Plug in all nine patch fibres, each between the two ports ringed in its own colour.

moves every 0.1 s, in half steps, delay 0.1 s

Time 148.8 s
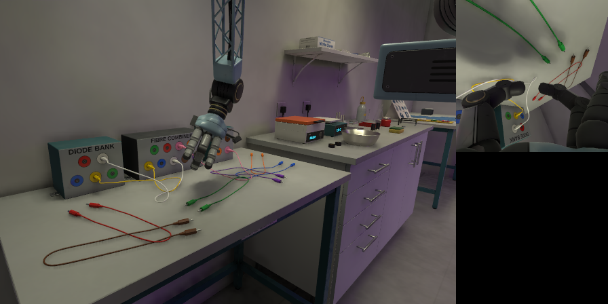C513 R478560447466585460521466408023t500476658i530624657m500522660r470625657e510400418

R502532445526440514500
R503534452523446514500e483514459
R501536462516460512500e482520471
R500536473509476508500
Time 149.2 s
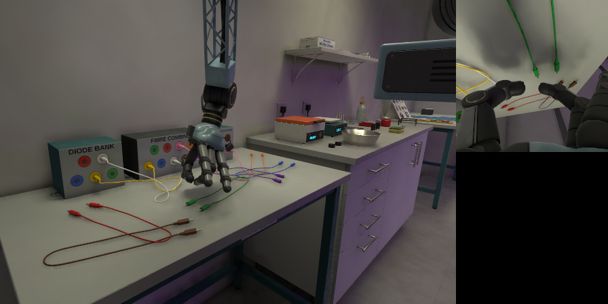C513 R478567435474590465561487422023t500476658i530624657m500522660r470625657e506402408

R501534486503490503500
R502524496
R502514499500500500500
R500506500
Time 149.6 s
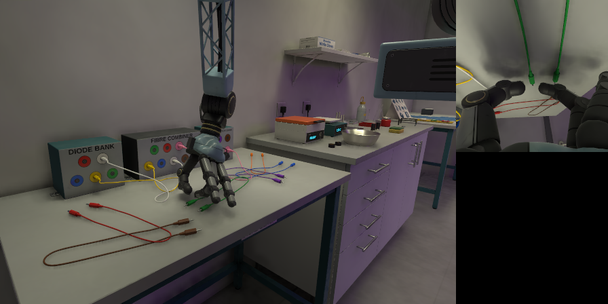C513 R479574432475590465570492429023t500476658i530624657m500522660r470625657e504407406

hold
hold
hold
R502506496
R500512494501500502500
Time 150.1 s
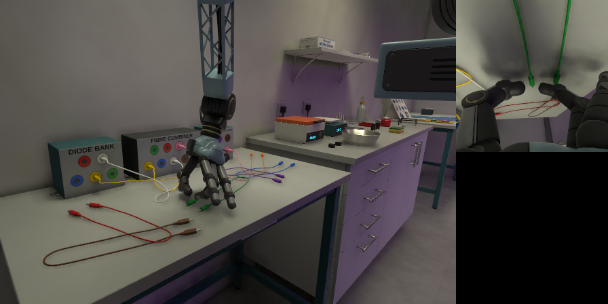C513 R478575432475590466570493429023t500476658i530624657m500522660r470625657e503407407

R500516494
R500516497
R501512502
R501508502
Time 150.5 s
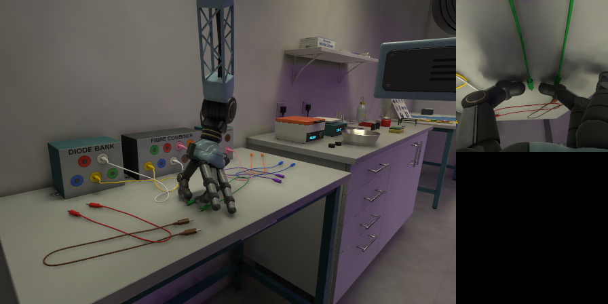C513 R478578431474590466570493429023t500476658i530624657m500522660r470625657e503409407

hold
R502502499
R500502500
hold
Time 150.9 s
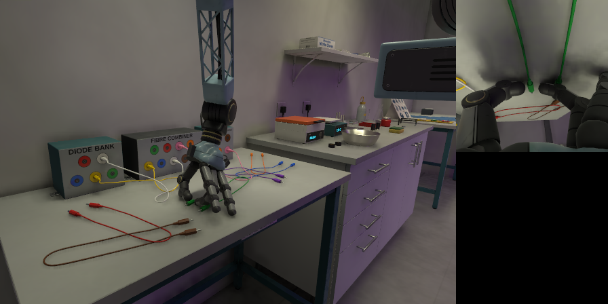C513 R479579431474590466570493429023t500476658i530624657m500522660r470625657e502410407

hold
Rt500501501m500498500
Rt500504501m500495500
Rm500495500
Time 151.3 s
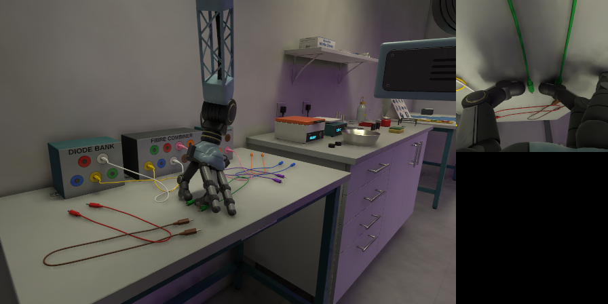C513 R479579431474590466570493429023t500476658i530624657m500522660r470625657e502410407

Rt500504500m500495500
Rt500504500m500495500
Rm500495500
Rt500503500m500495500
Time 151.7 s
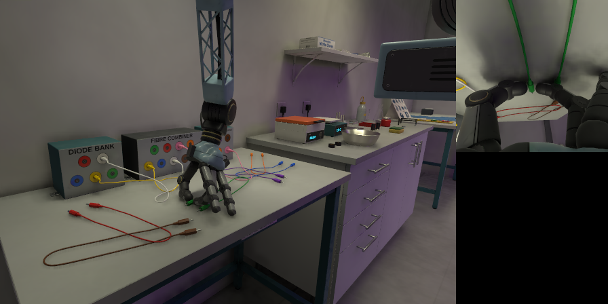C513 R478579431474590466570493429012t500480658i530624657m500516660r470625657e502410407

Rt500504500m500495500
Rt500504500m500495500
Rt500503498i500499501m500494496r500499501
Rt500510493i500495505m500481487r500496503
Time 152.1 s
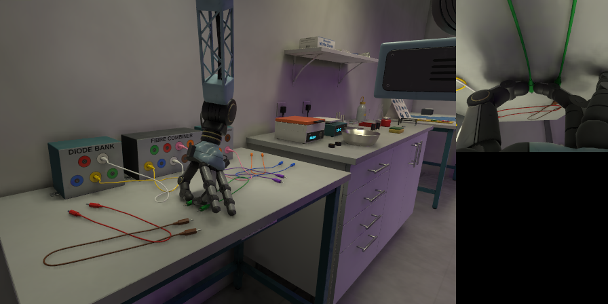C513 R478579431474590466570494429006t500483658i530624657m500512661r470625657e502410407

Rt500517487i500493506m500470476r500493506
Rt500515490i500493506m500474481r500493506
R500502500498500501500t500516489i500489509m500472479r500492506
Rt500518487i500489509m500469476r500492506
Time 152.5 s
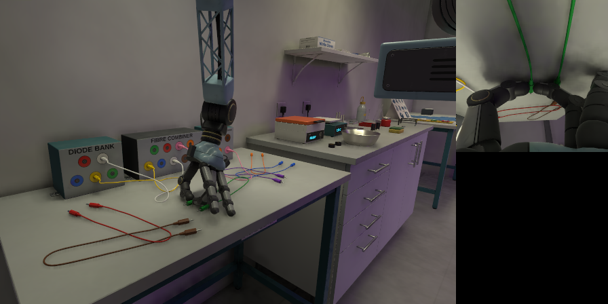C513 R479579431475591466570493429005t500484658i530621660m500512660r470619662e502410407

R498502501t500519486m500468474r500492506
Rt500521486i500489508m500466474r500492505
Rr500492505
R497500503
